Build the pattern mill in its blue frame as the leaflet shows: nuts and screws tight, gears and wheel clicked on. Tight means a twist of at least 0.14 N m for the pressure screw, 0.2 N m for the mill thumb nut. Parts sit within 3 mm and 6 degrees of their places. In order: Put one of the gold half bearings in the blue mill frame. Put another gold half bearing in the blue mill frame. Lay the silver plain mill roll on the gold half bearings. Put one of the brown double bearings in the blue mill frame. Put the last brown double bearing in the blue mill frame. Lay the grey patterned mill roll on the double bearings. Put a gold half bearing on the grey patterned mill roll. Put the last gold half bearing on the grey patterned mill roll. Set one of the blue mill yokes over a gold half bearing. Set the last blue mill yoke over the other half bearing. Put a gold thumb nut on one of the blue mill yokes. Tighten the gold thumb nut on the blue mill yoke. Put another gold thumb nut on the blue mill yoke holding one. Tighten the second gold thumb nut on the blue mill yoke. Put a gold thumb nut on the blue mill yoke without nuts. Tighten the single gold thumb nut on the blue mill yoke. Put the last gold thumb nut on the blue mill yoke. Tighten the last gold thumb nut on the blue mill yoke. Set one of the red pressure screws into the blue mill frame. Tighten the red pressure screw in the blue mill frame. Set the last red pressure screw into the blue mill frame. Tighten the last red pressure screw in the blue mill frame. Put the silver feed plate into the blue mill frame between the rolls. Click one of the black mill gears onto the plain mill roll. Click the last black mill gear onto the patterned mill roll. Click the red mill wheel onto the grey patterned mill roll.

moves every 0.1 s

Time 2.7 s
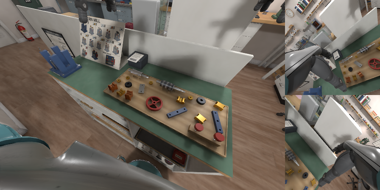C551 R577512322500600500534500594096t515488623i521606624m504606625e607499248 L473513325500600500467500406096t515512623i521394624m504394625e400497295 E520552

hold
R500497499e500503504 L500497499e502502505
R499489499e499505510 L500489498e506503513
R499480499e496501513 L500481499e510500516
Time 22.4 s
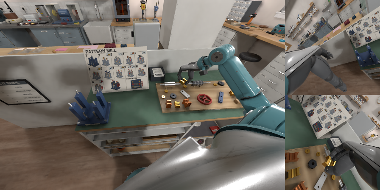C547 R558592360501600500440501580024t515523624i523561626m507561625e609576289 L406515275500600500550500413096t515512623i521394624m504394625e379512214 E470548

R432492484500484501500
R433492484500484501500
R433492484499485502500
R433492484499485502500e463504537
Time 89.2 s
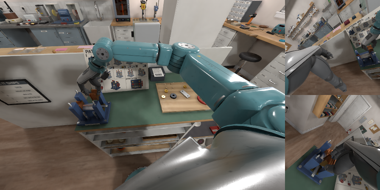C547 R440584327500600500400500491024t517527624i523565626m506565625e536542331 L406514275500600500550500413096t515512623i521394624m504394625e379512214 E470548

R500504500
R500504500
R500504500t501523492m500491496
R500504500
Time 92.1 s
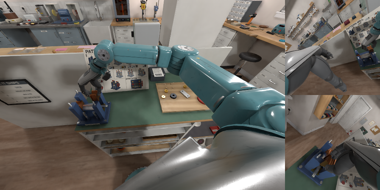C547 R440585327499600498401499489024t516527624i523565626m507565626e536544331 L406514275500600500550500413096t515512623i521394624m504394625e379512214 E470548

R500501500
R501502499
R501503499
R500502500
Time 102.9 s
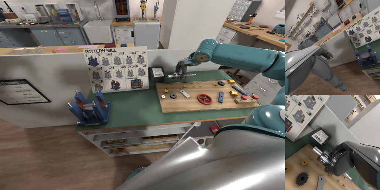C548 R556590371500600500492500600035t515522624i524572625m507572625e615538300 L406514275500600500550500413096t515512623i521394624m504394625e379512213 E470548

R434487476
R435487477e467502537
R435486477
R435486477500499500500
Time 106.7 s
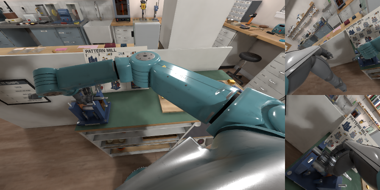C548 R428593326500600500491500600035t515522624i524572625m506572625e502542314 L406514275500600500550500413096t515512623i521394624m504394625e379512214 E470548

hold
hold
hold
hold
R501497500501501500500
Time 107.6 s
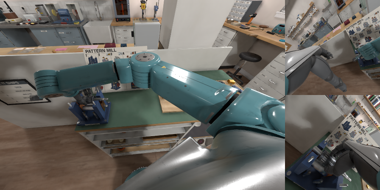C548 R428594326500600501492499600035t516522624i524572625m506572625e502543314 L406514275500600500550500413096t515512623i521394624m504394625e379512214 E470548

R500502500e499499499
R500502500e501499500
R501501500
R501502499
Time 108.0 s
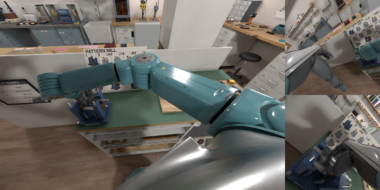C548 R428597326500600501492499600035t517522624i524572625m506572625e502544314 L406514275500600500550500413096t515512623i521394624m504394625e379512214 E470548

R500502499t503541483
R500502499
R500501500
R500501500
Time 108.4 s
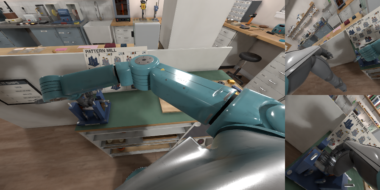C548 R428599326500600501492499600035t515522624i524572625m506572625e502545313 L406514275500600500550500413096t515512623i521394624m504394625e379512214 E470548

R500501500
hold
hold
R501500499t503532489i498483496m499485495
Rt501511498i499494499m500495499
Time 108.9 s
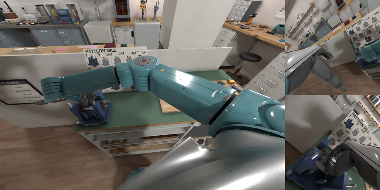C548 R428600326500600501492499600036t515522624i524572625m506572625e502546313 L406514275500600500550500413096t515512623i521394624m504394625e379512214 E470548

Rt500499500i500501500m500501500
Rt500499500i500501500
Rt500499500i500501500m500501500
Rt500498500i500502500m500502500
Rt500494500i500505500m500505500
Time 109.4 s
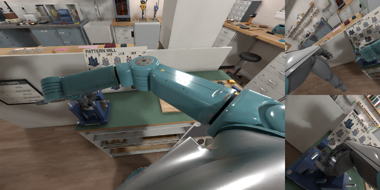C547 R428600326500600501492499600041t515519625i524575626m507575626e502546313 L406514275500600500550500413096t515512623i521394624m504394625e379512214 E470548

Rt500493500i500507500m500507500
Rt500496500i500504500m500504500
Rt500499500i500500499m500500499
Rt500501500i500498500m500498500
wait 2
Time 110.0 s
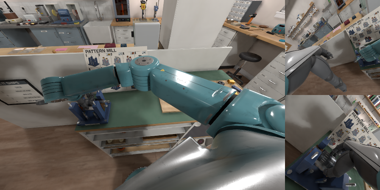C547 R428600326500600501492499600050t515514625i524579626m507579626e502546313 L406514275500600500550500413096t515512623i521394624m504394625e379512214 E470548

hold
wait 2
R500490500t500502500i500499500m500498500
R500477501t500507499i500496499m500496499
R502460501t500502500i500499500m500498500e501476503
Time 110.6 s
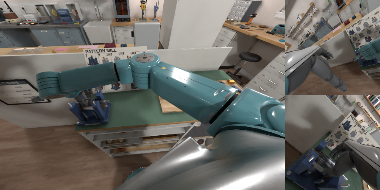C547 R428594326500600501492499600043t515518624i524576625m507576625e502544314 L406514275500600500550500413096t515512623i521394624m504394625e379512214 E470548

R509451502m500501500e506471507
R530460505500501500500t500498500m500501500e526478520
R551477509m500501500e544483530
R564491511499502500500t500499500e554480531
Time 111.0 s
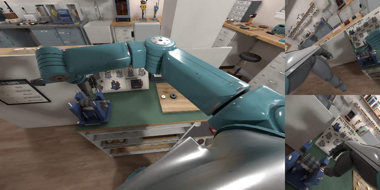C547 R443579328499600501493499600046t515517624i524578626m507577625e512534321 L406514275500600500550500413096t515512623i521394624m504394625e379512214 E470548

R568498511499504499500e558479526
R568503510499505499500e559487521
R568505511500504499500e560487515
R568507511499504499500e561491510
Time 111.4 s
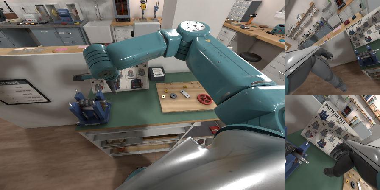C548 R471580333499600501498499600047t515516624i524578626m507577625e537527331 L406514275500600500550500413096t515512623i521394624m504394625e379512214 E470548

R568507511499504499500e563495505
R568508510499504499500
R568508511499504499500
R568508511499504499500
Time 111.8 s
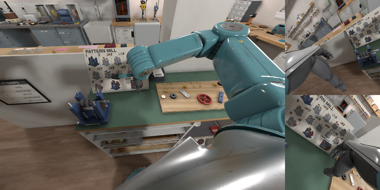C547 R499583337499600500504500600047t515516624i524578626m507577625e565528331 L406514275500600500550500413096t515512623i521394624m504394625e379512214 E470548

R568507511500504499500
R567507510500504499500
R567507510500504499500
R566507511500504500500
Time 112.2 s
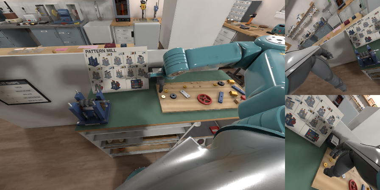C547 R527586342500600500509500600047t515516624i524578626m507577625e595534320 L406514275500600500550500413096t515512623i521394624m504394625e379512214 E470548

R567507511500504500500
R567507511500504499500
R567507511500504499500
R567507511500504500500e535512439
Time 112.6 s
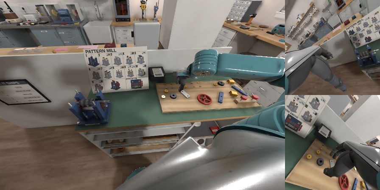C547 R555589346500600500515500599047t515516624i524578626m507577625e617539296 L406514275500600500550500413096t515512623i521394624m504394625e379512214 E470548

R567507511500504500500e527512441
R567506511500504500500e518511448
R567506510500504499500e512509454
R567507510500504499500e507506462
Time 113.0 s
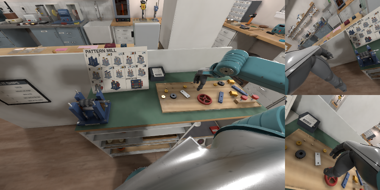C547 R583592351500600500520500598047t515516624i524578626m507577625e626544273 L406514275500600500550500413096t515512623i521394624m504394625e379512214 E470548

R567507510500504500500e504505469
R567507511500504500500e503504475
R567506511501504500500
R567506511501504499500
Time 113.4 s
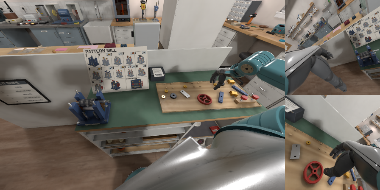C547 R611595355499600500526500597047t515516624i524578626m507577625e627545262 L406514275500600500550500413096t515512623i521394624m504394625e379512214 E470548

R567507511500504499500e500501499
R565507511500504499500e500503504
R563506511500504500500e500503509
R563506510
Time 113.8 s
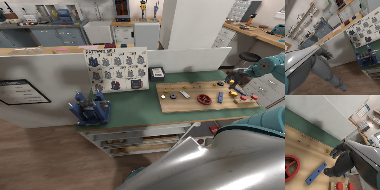C547 R639598360499600499531501595047t515516624i524578626m507577625e627546264 L406515275500600500550500413096t515512623i521394624m504394625e379513214 E470548

R562508510
R557516510
R549524509
R533525506
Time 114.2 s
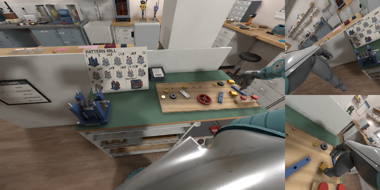C547 R661606363499600499531501595047t515516624i524578626m507577625e625547275 L406515275500600500550500413096t515512623i521394624m504394625e379513214 E470548

R516522504
R505517502
R501512500
R500506500
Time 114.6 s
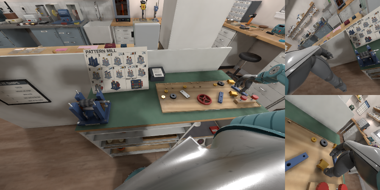C547 R664612364500600499531501595047t515516624i524578626m507577625e624549280 L406515275500600500550500413096t515512623i521394624m504394625e379513214 E470548

hold
hold
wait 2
R500510501t500501500i500499500m500499500
R499519501t501509499i500495499m500496499
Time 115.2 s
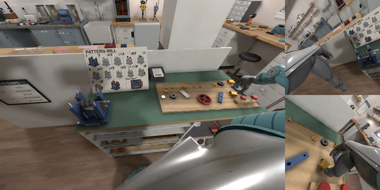C547 R664615364500600499531501595045t515517624i524577626m507577625e624549280 L406515275500600500550500413096t515512623i521394624m504394625e379513214 E470548

R500521501501500500500t500502500i500497500m500498500e497511504
R500518500t500507499i500496499m500496499
R500514500t501516497i499492499m500491498
R500509500500500499500t500499500i500500501m500500501
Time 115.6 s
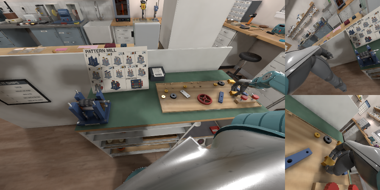C547 R664621364500600500531500595027t516528623i523570625m507570624e622552282 L406514275500600500550500413096t515512623i521394624m504394625e379512214 E470548

R500504500t500493501i500503501m500503501
Rt499490501
Rt500496501
R500500500t500499500
hold
Rt500506500i500494500m500495500
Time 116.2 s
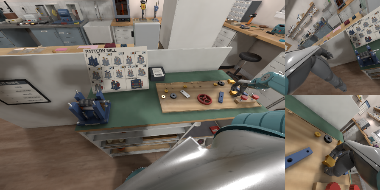C547 R664622364501600500531500595040t515519624i523574626m507574625e622553282 L406514275500600500550500413096t515512623i521394624m504394625e379512214 E470548

Rt500505500
Rt500505500i500494500m500495500
Rt500504500i500499500m500495500
Rt500504500m500495500
